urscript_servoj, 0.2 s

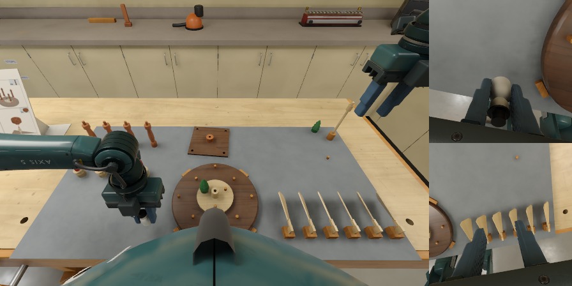R joints 104 66 -83 104 -79 107 -140, 420 -332 291, 0 0 -100, 0 -100 0, 38. L joints 81 51 -102 131 -97 81 -100, 280 169 70, -17 -1 -98, 1 -100 1, 25. Torso joints 475. Base. Head 0 47. Camera 108 0 523, 68 0 -73, 0 -100 0
servoj([1.8122, 1.1503, -1.4546, 1.8228, -1.3808, 1.8661, -2.4355]) # right
rq_move(167) # right
servoj([1.4117, 0.8970, -1.7729, 2.2864, -1.6860, 1.4137, -1.7406]) # left
rq_move(197) # left
set_torso([0.475])
set_base([0.000, 0.000, 0.0000])
set_head([-0.0008, 0.8213])

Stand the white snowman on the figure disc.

servoj([1.8141, 1.1499, -1.4534, 1.8223, -1.3792, 1.8685, -2.4350]) # right
servoj([1.4499, 0.7280, -1.7477, 2.2234, -1.6218, 1.4270, -1.6424]) # left
rq_move(253) # left
set_torso([0.474])
set_base([0.000, 0.000, -0.0001])
